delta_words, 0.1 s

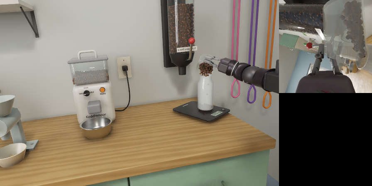R 294 126 926, -73 -33 60, -21 94 25, 6. Camera 378, -2 27 96, 100 8 0

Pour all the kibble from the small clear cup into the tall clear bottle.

R left 1 near 2 tipaway 1 tipright 1 close 6
